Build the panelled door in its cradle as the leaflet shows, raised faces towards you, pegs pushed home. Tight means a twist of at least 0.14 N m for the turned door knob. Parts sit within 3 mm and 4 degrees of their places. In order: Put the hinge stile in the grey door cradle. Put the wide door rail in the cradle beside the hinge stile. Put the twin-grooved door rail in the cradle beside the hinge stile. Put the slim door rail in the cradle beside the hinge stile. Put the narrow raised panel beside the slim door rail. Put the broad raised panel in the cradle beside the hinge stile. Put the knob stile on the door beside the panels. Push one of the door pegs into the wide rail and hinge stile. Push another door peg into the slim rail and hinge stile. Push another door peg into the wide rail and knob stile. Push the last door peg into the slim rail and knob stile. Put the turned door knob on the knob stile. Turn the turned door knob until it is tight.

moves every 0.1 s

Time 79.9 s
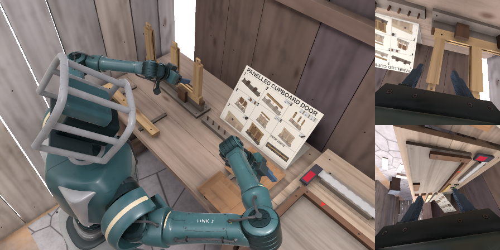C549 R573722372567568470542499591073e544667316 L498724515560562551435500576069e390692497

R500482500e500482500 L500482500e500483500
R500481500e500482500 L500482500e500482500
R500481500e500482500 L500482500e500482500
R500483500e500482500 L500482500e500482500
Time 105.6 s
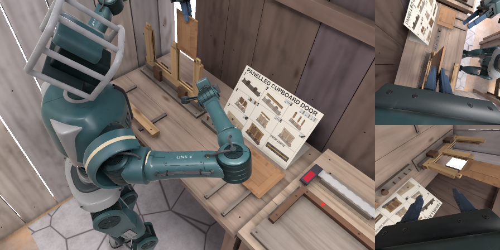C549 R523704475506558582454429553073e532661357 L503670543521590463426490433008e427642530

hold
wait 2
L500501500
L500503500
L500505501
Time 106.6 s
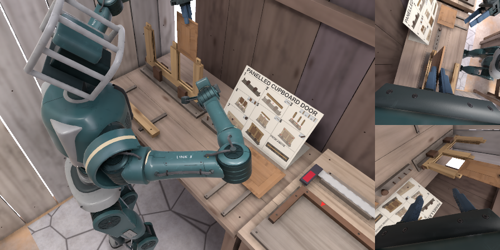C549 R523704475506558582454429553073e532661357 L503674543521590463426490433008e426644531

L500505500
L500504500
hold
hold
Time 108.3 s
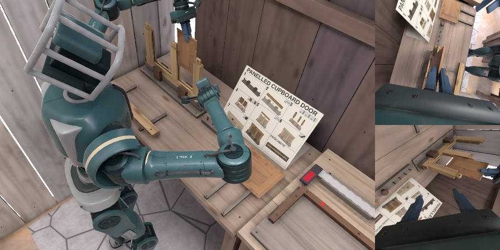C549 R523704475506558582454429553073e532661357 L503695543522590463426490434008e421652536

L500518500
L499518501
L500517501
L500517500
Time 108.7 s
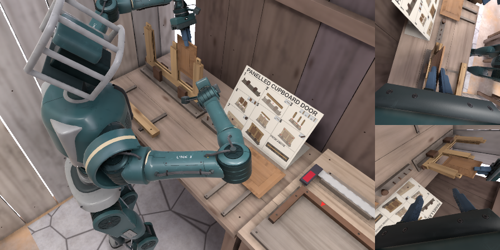C549 R523704475506558582454429553073e532661357 L503703543521590463426490434008e420656537

L500517500
L500518500
L500518500
L500517500
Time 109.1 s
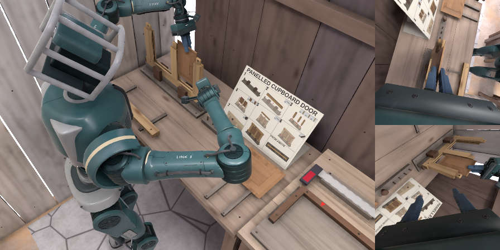C549 R523704475506558582454429553073e532661357 L503710543522590463426490434008e420659538

L500517500
L500517500
L500514500
hold
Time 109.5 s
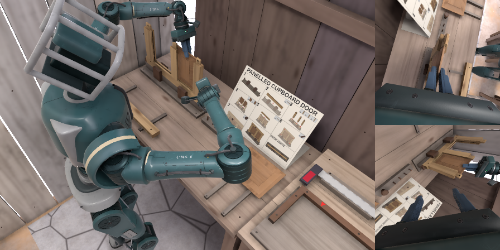C549 R523704475506558582454429553073e532661357 L503717543522590463426490434008e420662539

hold
L500499500501500500500
hold
hold
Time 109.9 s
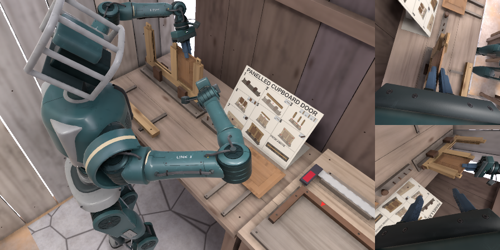C549 R523704475506558582454429553073e532661357 L503718543521590463426490434008e420662539

L500501500
L500503500
L500504500
L500504500
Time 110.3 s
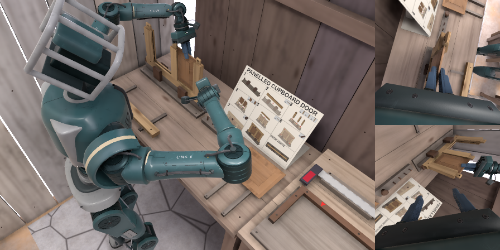C549 R523704475506558582454429553073e532661357 L503719543521590463426491434008e420662539

L500504500
L499505500
L499505501
L500504501
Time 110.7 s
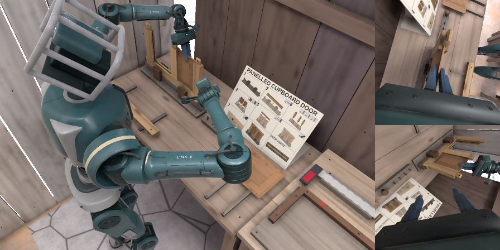C549 R523704475506558582454429553073e532661357 L503721543522590463426491434008e420663539

L500504500
L500506499
L500508500
L501500501
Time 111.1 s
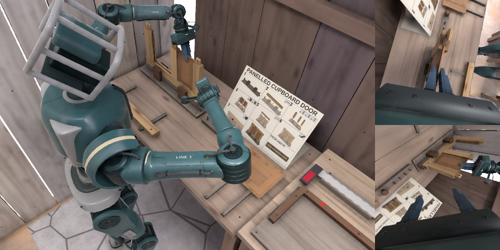C549 R523704475506557582454429553073e532661357 L503721543522590463426491433008e420663539

hold
hold
hold
hold
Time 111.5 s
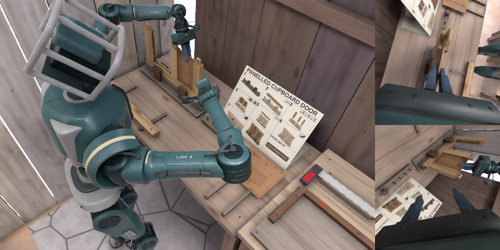C549 R523704475506558582454429553073e532661357 L503721543522590463426491434008e420663539

L500500500500500500527
L500501500
hold
hold
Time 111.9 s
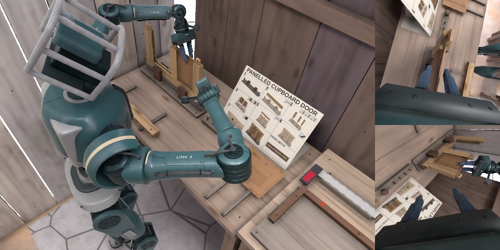C549 R523704475506558582454429553073e532661357 L503721543522590463426491434035e420663539

hold
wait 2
L500497500
L500494499
L500487499
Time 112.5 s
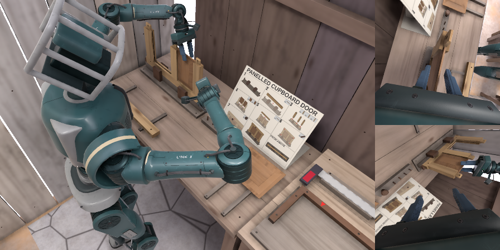C549 R523704475506558582454429553073e532661357 L503721543521590463426491434035e420663539

L499479498
L496473496
L491471492
L487471488499500500500
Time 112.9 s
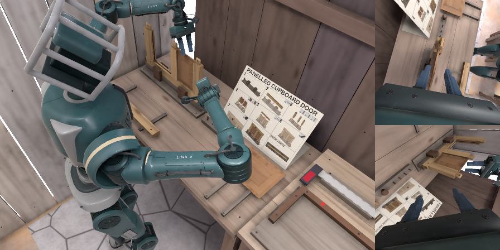C549 R523704475506558582454429553073e532661357 L502712542522591463426491433035e417659539

L483472485
L483478485
L486485488
L492493493
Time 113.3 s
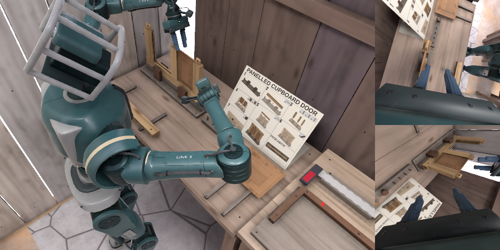C549 R523704475506558582454429553073e532661357 L495701536522590463426491433035e409656540

L497498497
L499500499
hold
hold
B499498497
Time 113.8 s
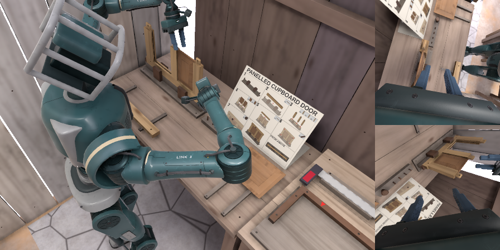C549 R523704475506558582454429553073e532661357 L493700535522590463426490434035e408656540

B495491488
B491483476
B487476466
B485471460
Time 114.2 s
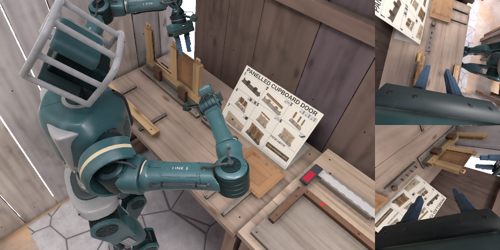C549 R527704461511558581457429556073e529661343 L501700523519590461422490438035e416656533

B484470458
B485472461
B488478468
B492485478
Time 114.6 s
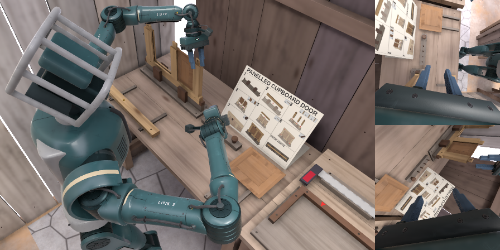C549 R532704435520557579464429560073e520661318 L513700499515590460415490448035e430656519

B496493490
hold
hold
hold
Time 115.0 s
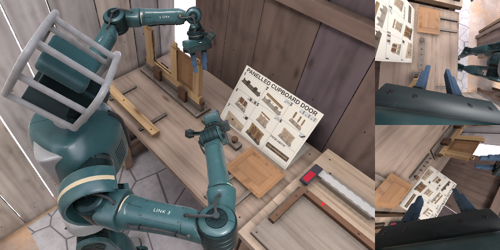C549 R532704431521558579465429561073e519661314 L515700496514590459415490449035e432656517

hold
hold
hold
hold
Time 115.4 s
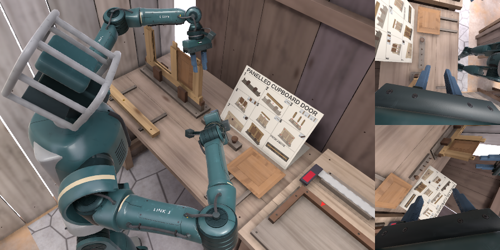C549 R533704431521558579465429561073e519661314 L515700496514590459415490449035e432656517

L505503494497499499540
L511506485494498499540
L520512472490496498540
L528516462485494496540
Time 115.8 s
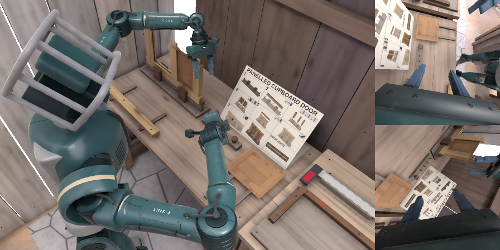C549 R533704431521558579465429561073e519661314 L521704487518585450416486447063e435658516

L532518456482492496540
L532518455480490496540
L532518455479489496534e516519496
L530518457479488497500
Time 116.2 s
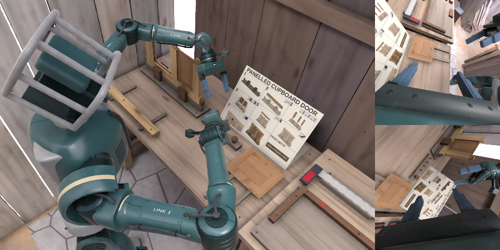C549 R533704431521558579465429561073e519661314 L534711468530566432424474441099e442666515

L529517460479487499500
L527516463479487500500
L525516468479486501500
L522516472479485502500
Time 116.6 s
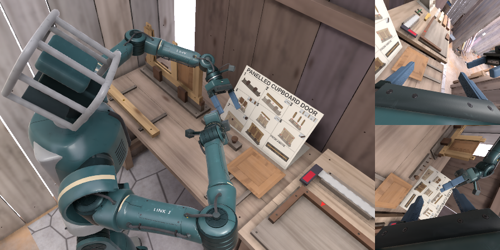C549 R533704431521558579465429561073e519661314 L545718454544545422436455438110e448677513

L519517477479484504500
L518517481479484505500
L517518484480484506500
L515520488481483507500
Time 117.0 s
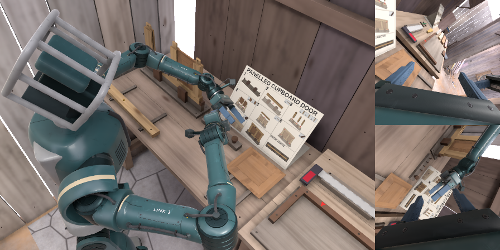C549 R533704431521558579465429561073e519661314 L553725446559526424455432442110e451690510

L512521491482483508500
L510523494482483508500
L509525497483483509500
L507528499484483510500
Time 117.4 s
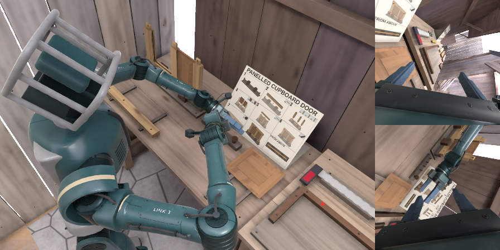C549 R533704431521558579465429561073e519661314 L557734444573517433475416452110e449704506

L504529502484483510500
L501532503484483511500
L499534505485483512500
L498535506486483513500
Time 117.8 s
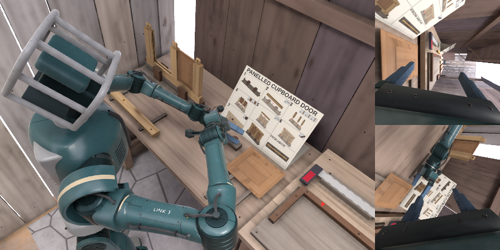C549 R533704431521558579465429561073e519661314 L558749445586517451503404472110e444718500

L497535507486483512500
L497532506487485511500
L498524505490489508500
L500514503494493505500
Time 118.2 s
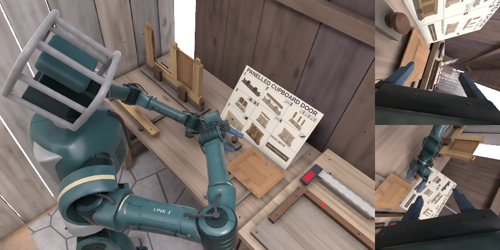C549 R533704431521558579465429561073e519661314 L557761448591523465521403491110e439729493

L500507501
L500503500499499501500
L500500500
hold
L500500500
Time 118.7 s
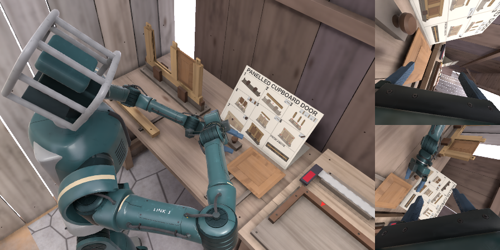C549 R533704431521558579465429561073e519661314 L557762448591523466523403493110e438731491

L500505500500499497500
L500511500499499494500
L499520500498499493500
L500523501498499492500
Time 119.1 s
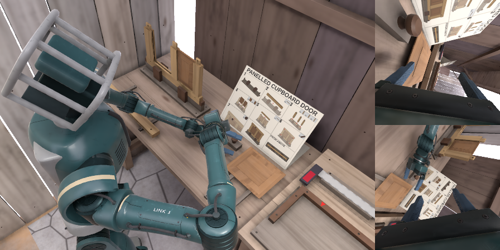C549 R533704431521558579465429561073e519661314 L557766448593517467516401495110e436737485

L500520500
L500512499499500498500
L500505500
L500502500
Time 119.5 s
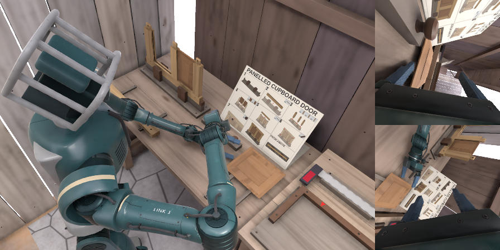C549 R533704431521558579465429561073e519661314 L557772448594512467511401497110e436740478

hold
hold
hold
L500502500
L500504500
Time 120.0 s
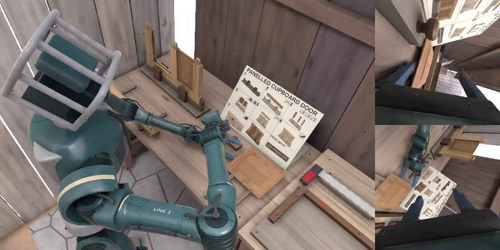C549 R533704431521558579465429561073e519661314 L557773448594512467511401496110e436741478

L500504500
L500503500
L500504500
L500505500
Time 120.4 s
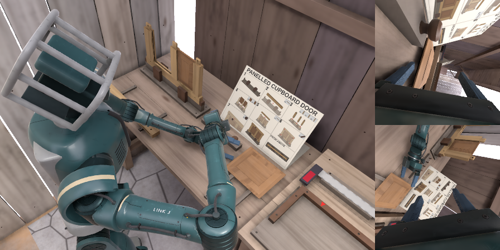C549 R532704431521558579465429561073e519661314 L557774448594511467511401497109e436741477

L500500500
hold
hold
hold
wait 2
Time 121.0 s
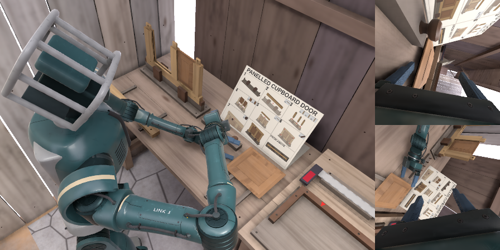C549 R533704431521558579465429561073e519661314 L557773448594512467511401496110e436741478

L504500499
L508500498
L513500495
L516500494
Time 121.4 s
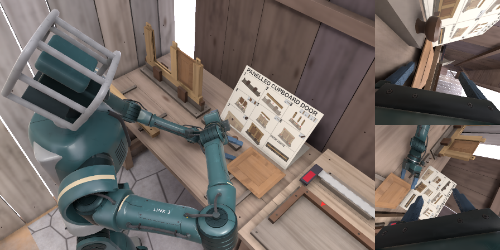C549 R533704431521558579465429561073e519661314 L561773447594512467511401496110e439740476

L518499494
L517500493
L515500494
L512500496
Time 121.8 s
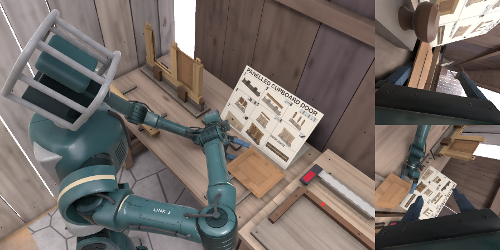C549 R533704431521558579465429561073e519661314 L568773444594512467511401496110e447738472

L507500498
hold
hold
L500499500500500500460
L500499500500500500460
